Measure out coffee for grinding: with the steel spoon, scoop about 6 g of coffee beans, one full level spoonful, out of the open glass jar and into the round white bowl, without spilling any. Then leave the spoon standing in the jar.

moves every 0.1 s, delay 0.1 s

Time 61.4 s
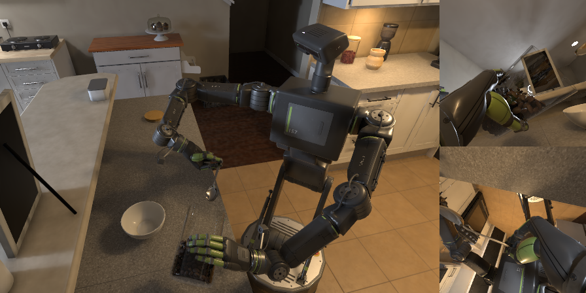C536 R500654428596489473515598514000t515537624i524548625m508548623r490543556l478541551e466622512 L486668350404525511527594520096t516509623i520387618m503387621r487387617l472392599e598647378

hold
L503496501t501456501i501523507m501517504l500503502
Lt501451501i501526508m501519505l500505503
hold
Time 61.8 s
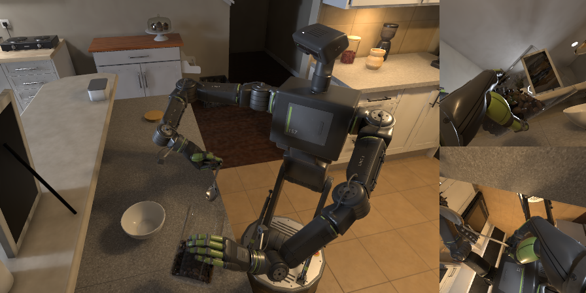C536 R500654428596489473515598514000t515537624i524548625m508548623r490543556l478541551e466622512 L486668350404524511526594520096t517509623i520387618m503388621r487388617l472392600e598648378

Lm501517503l500503502
Rt502528487i495484492m497491494 Lr500501501l500504502
hold
Li500524506l500501500
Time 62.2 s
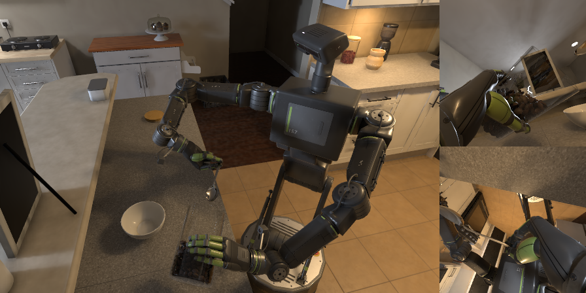C536 R500654427596489473515598514000t515537624i523548625m508548623r490543556l478541551e466622512 L486668350404524511526594520096t518513622i520389620m504391624r487390618l472396603e598648378

Lr500502501l500498499
hold
hold
Lr500503501l500502501
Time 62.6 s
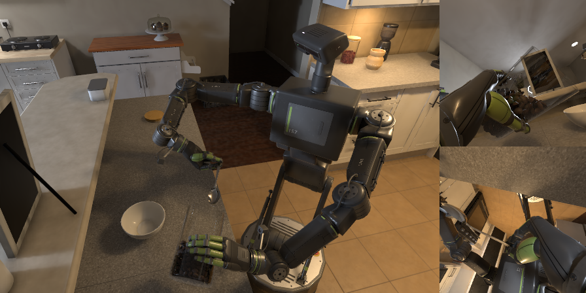C536 R500654428596489473515598514000t515537624i522549625m508548623r490543556l478541551e466622512 L486668350404524511526594520096t517513623i520389620m504390624r488390619l472395602e598648378

hold
hold
Ll500499500
hold
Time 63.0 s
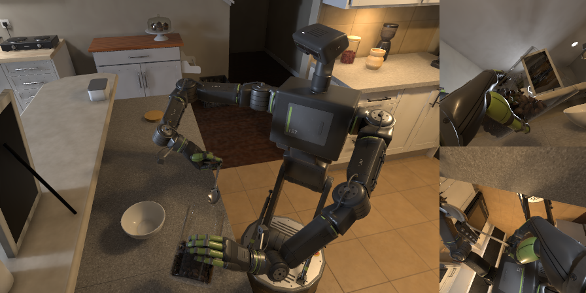C536 R500654428596489473515598514000t515537624i522549625m508548623r490543556l478541551e466622512 L486668350404524511526594520096t517513623i520389620m504390624r487390619l472396602e598648378

hold
Ll500503501
hold
hold
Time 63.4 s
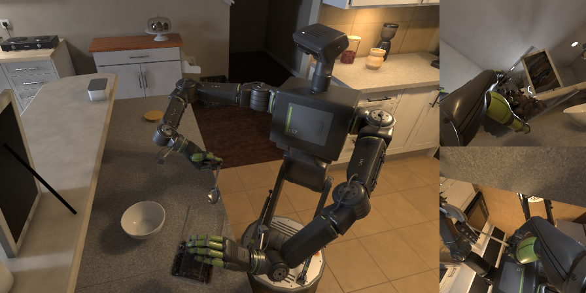C536 R500654428596489473515598514000t515537624i522549625m508548623r490543556l478541551e466622512 L486668350404524511526594520096t518513623i520389620m504391624r487390619l472396603e598648378

hold
hold
hold
hold
